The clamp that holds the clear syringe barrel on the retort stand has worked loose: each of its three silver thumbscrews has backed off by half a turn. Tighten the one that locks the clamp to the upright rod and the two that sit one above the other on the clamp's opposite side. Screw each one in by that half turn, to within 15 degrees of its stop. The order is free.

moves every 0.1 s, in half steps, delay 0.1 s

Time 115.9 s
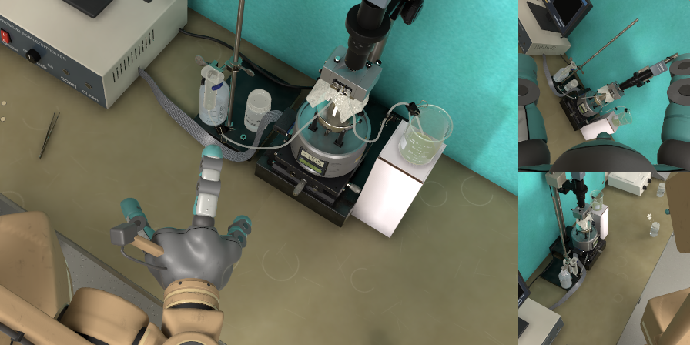C561 R498701350499517598595470507133t500420620i570540620m430540620e424626322

hold
R500504500
R500514500e500514500
R500528500e496530501
R500542500e498542500
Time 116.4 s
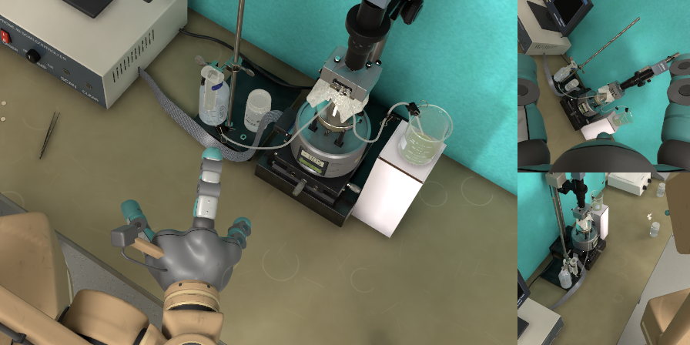C561 R498703350499517598595470507133t500420620i570540620m430540620e425627322

R498550500e508544497
R500552500e508544497
R500546498e504544499
R500542500e498544500
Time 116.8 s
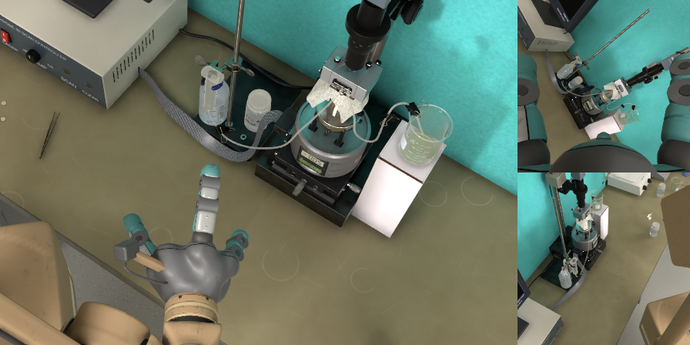C561 R498713350499517598595470507133t500420620i570540620m430540620e426636321

R498544500e500544500
R500542500e500544500
R500540500e496544501
R500544500e498544500
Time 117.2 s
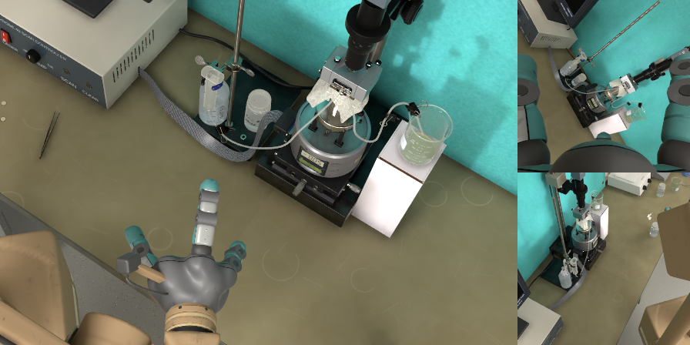C561 R498722350499517598595470507133t500420620i570540620m430540620e426645321

R498542500e500542500
R500542500e500542500
R500536500e494542501
R500528500e485542505
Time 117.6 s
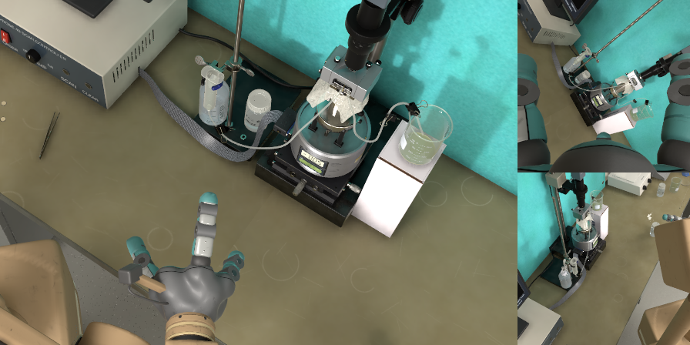C561 R498731350499517598595470507133t500420620i570540620m430540620e426654321

R500514500e487526504
hold
hold
hold
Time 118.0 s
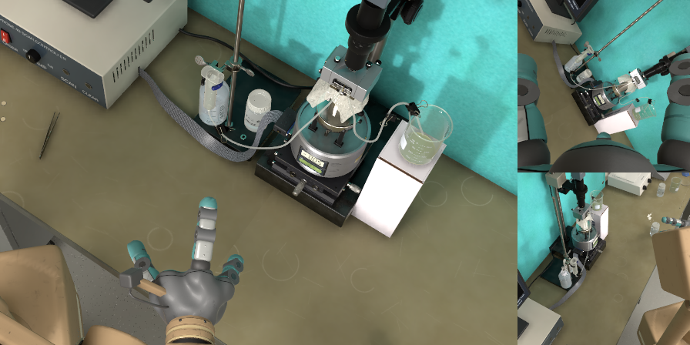C561 R498734350499517598595470507133t500420620i570540620m430540620e424660322

hold
R501504508501498496500t500501500i499500500m501500500
R505508517504494489500t500504500i496498500m504498500
R509512529507492482500t500508500i493496500m507496500
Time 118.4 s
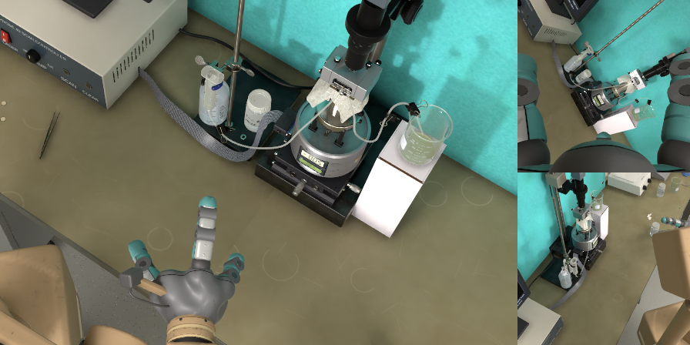C561 R498734351498517599594468507133t500420620i569540620m431540620e425660322

R513516538510490478500t500510500i492495500m508495500
R515520546511488474500t500511499i491495499m509495499
R515522550513486471500t500511499i491495499m509495499
R516524554513486469500t500501500i499499500m501499500
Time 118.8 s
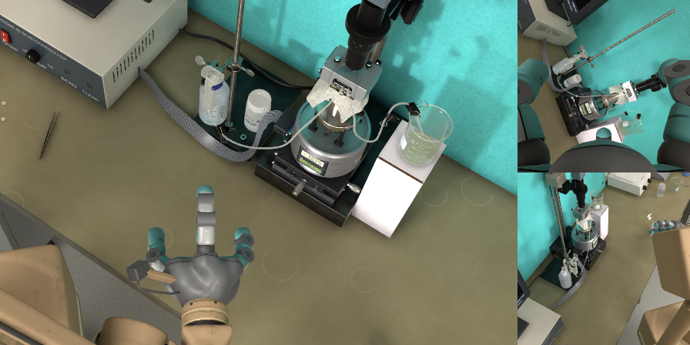C561 R501738359492510599587452512115t500432620i559534620m441534620e434661320

R516524556513484469500t500509501i489494501m511494501
R515526558515486471500t500503500i498499500m502499500
R515528558515486471500t500502500i497499500m503499500
R515530558515486471500t500510499i488493499m512493499
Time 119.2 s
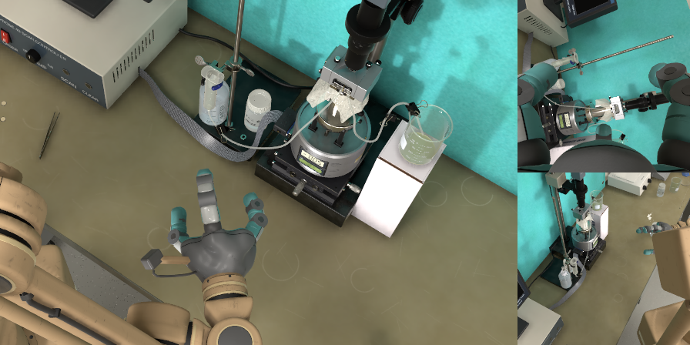C561 R504743371484503599573433514101t500439620i552530620m448530620e450665321

R515530560515486471500t500502500i499499500m501499500
R514534565517486470500t500499499i502501499m498501499
R514536567517486470500t500495500
R514538567517488470500t500497500
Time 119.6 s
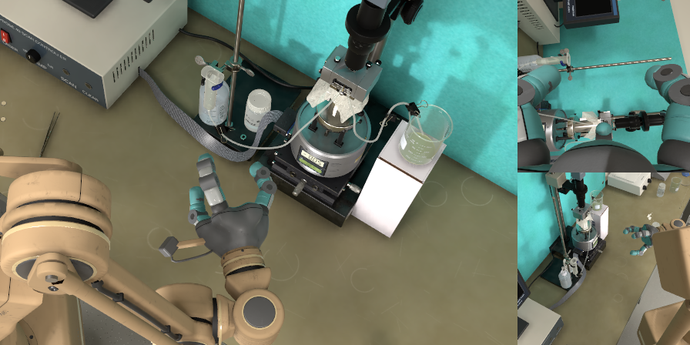C561 R507750384473496596555417512096t500441619i550529620m450529620e465672327

R512540567517488470500i502501500m498501500
R511544569517488470500
R511548571517488472500
R511550573517488472500
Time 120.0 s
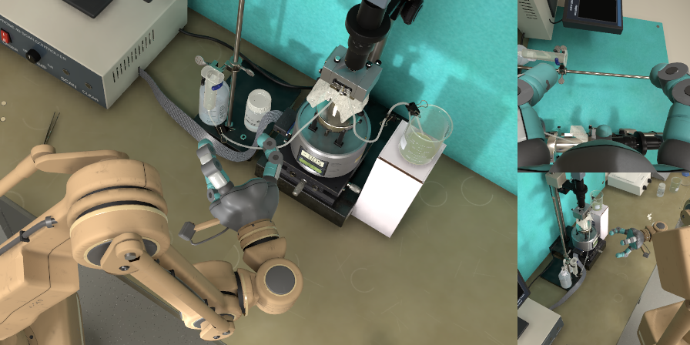C561 R510759399463491593535407505102t500439620i553531620m447531620e478682336

R510552575519488472500
R510556575519488472500
R508558576519488472500
R508560578521490472500
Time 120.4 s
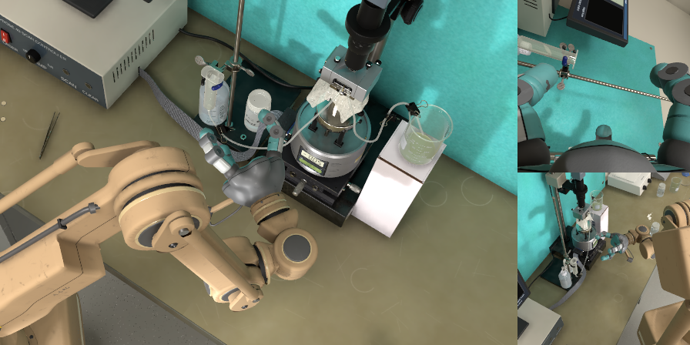C561 R512770414453487587516401494102t500439620i553531620m447531620e487696348

R506560578522490474500
R505558574520492476500
R505554570518492476500
R503546558517494481500
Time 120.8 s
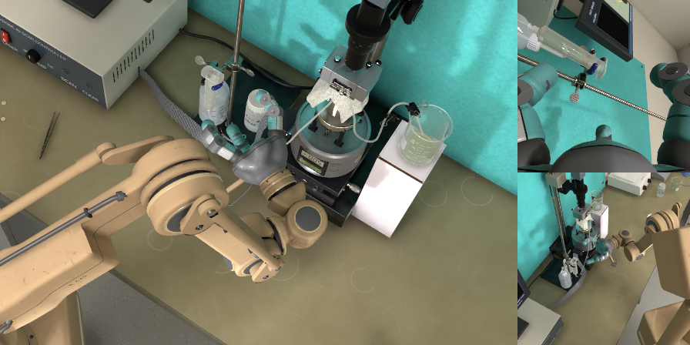C561 R514782431444484581498402479102t500439620i553531620m447531620e493712360

R501538549513496483500
R501528536510498488500
R499520527506498491500
hold
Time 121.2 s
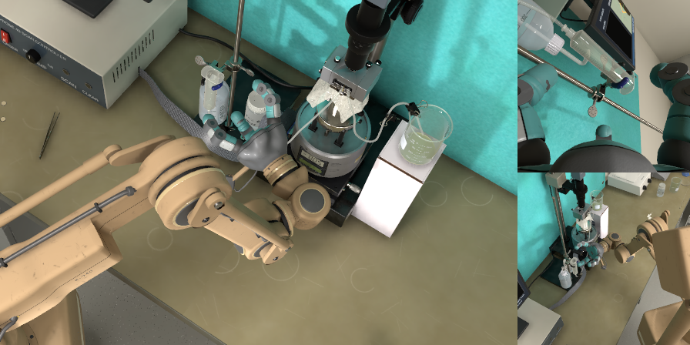C561 R514790440440483578488405470102t500439620i553531620m447531620e494723367

hold
hold
R500500500
hold
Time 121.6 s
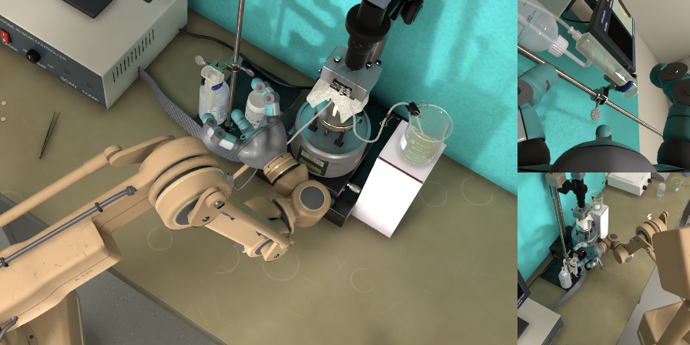C561 R514791441439483577487406469102t500439620i553531620m447531620e494724368

R496500503
R489498508
R484500513
R482500513
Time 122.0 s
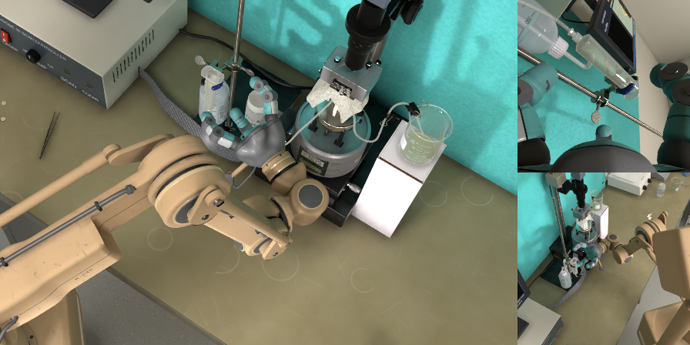C561 R513791442439483577487406469102t500439620i553531620m447531620e493724368

R484500511
R487498508
R493498505
R497500505
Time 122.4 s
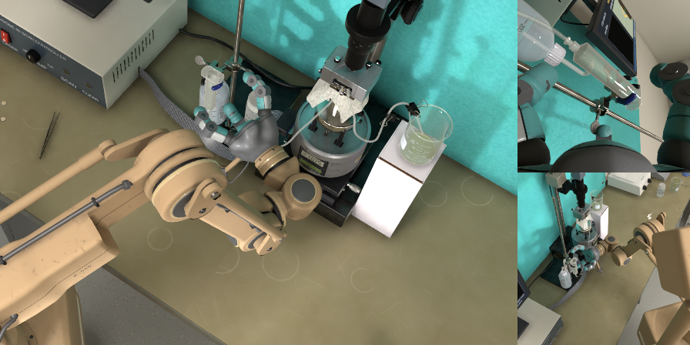C561 R510791445439483577487406469102t500439620i553531620m447531620e492724370

R499498504
R501496504
R503496504500498498500
R503496504
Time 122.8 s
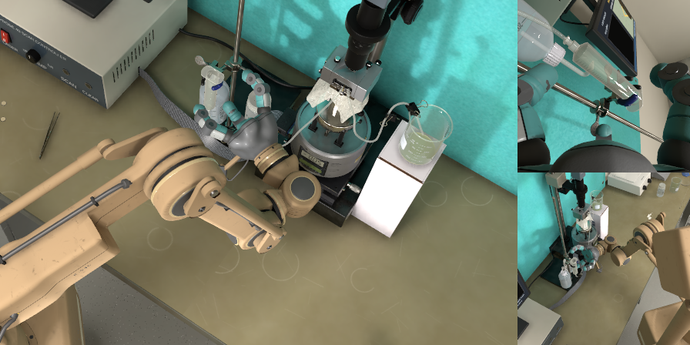C561 R510790446439483577487406469101t500439620i553531620m448530620e492724371

R503496504498496498500
R503496504m497502500
R503496504498498498500
R503496504498498498500m496503499
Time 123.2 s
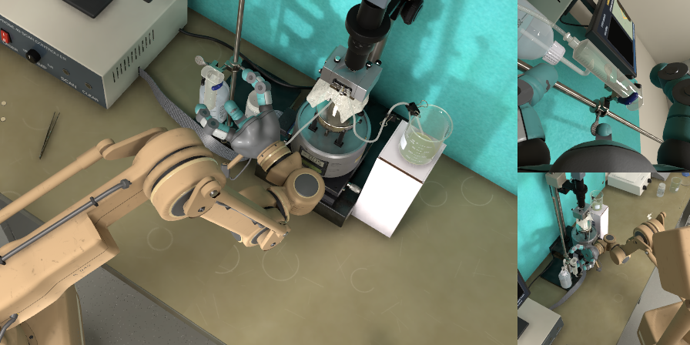C561 R511790446437484576487406470100t500439620i553531620m450529620e492723371

R503496504496496499500m495503499
hold
R503498504496498499500m494503499
R503498504496498499500
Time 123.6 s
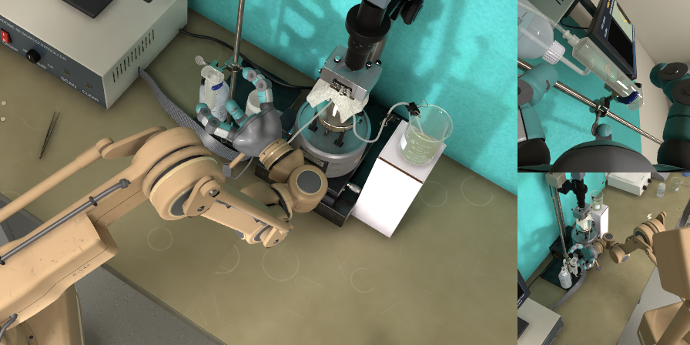C561 R511789446436486576486405471100t500439620i553531620m449529619e492723370

R505498503496498499500m494503500
R505498503496498499500
R505498503496498499500m494503500
R503500504494498499500
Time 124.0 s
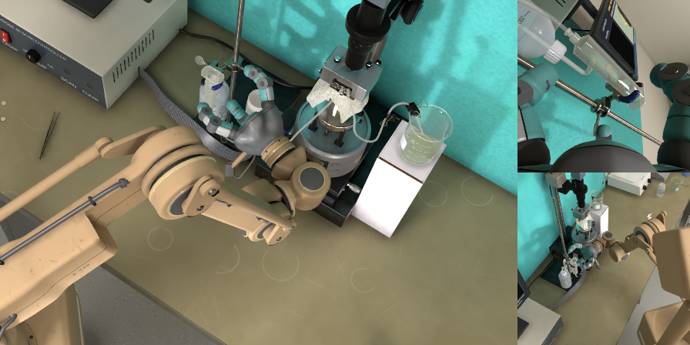C561 R511789446435489575485405473102t500439620i553531620m447531620e491722370

R503500504494498499500
R503500504494498499500
R502500502494498499500
R502500502494500499500m499501499
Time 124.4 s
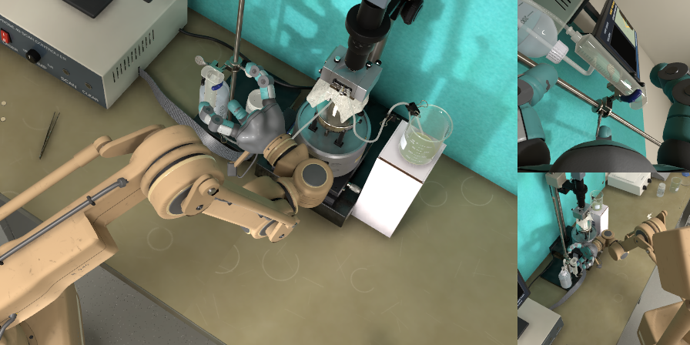C561 R512789447434492575484404476104t500439620i553531620m444532620e491721370

R504500501492500499500
R504502501492500499500m500500499
R504502501492500499500m501500500
R504502501490500500500m502499500
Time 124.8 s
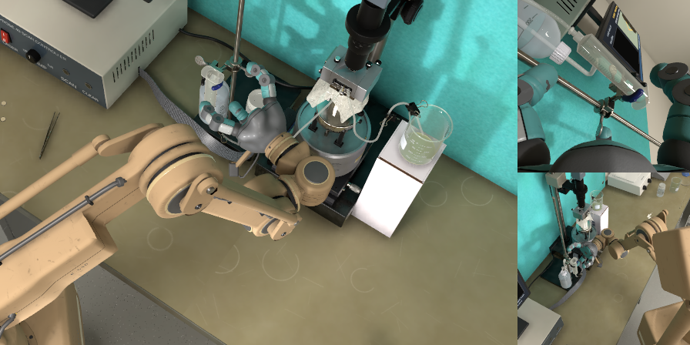C561 R512789447434496575483404480104t500439620i553531620m444532619e491719370

R504500501487500498500
R504502501487500498500m503498501
R504502501486502499500
R504504501486504499500m504498501
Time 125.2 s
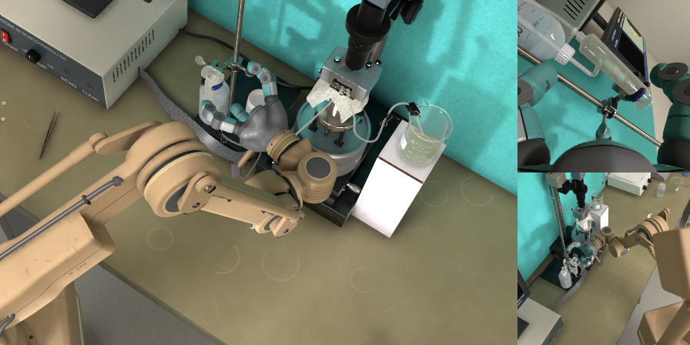C561 R513789447434503575481403487104t500439620i553531620m444532619e490717369

R502502500486504499500m505497501
R500502498484504499500m506497501
R499502496482504499500m506496501
R499504496482504499500m507496501
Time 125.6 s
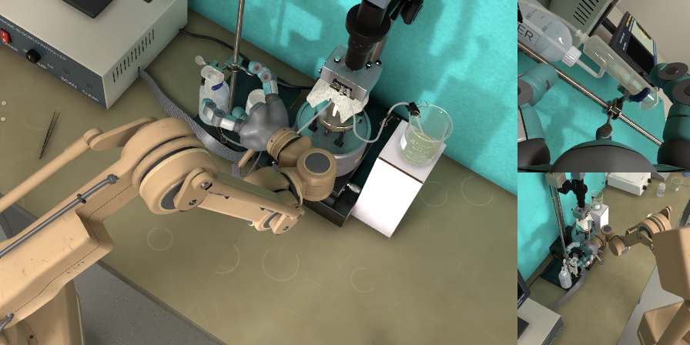C561 R513790447436511576480402497104t500439620i553531620m444532619e489713368

R497504496484506499500
R495502495482508499500m508495501
R495500493486506499500
R495500493492502499500m508495500
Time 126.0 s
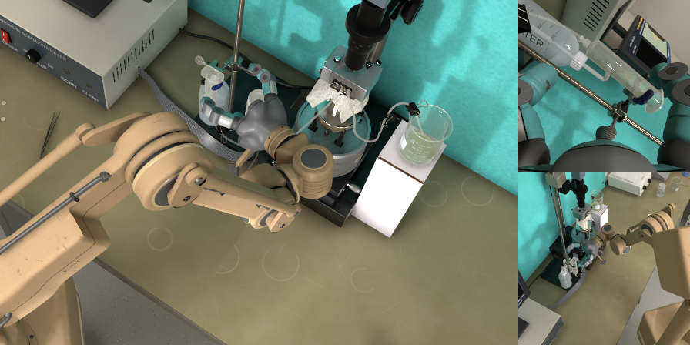C561 R513790446439521577479403510103t500439620i553531620m445532620e487709367

hold
Rm509495500
hold
Rm510494500
hold
R500498500m511494500
R507496505
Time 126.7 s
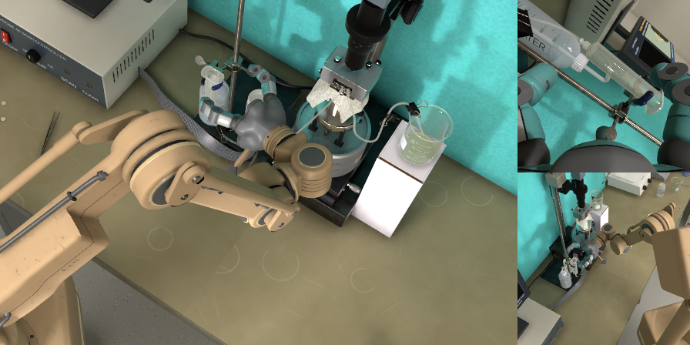C561 R513790446440523576479403512103t500439620i553531620m445532619e486707367

R513494506
R518496499m509495500
R523498490m505497500
R526500485
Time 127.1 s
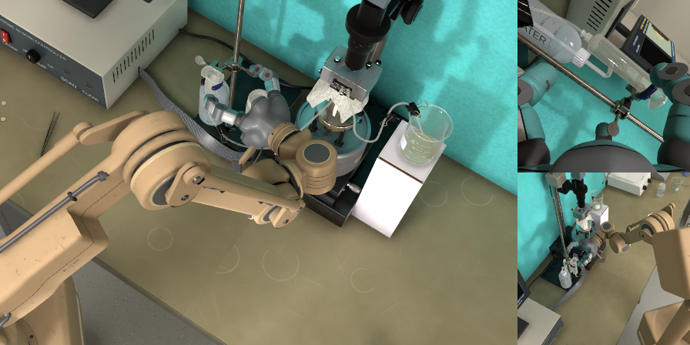C561 R515790447439523576479403512098t500439620i553531620m452528619e487708367

R523500480495500497500m500500501
R516498475488500490500m494503500
R508498468481500483500m493504500
R501502463474498480500m494504500
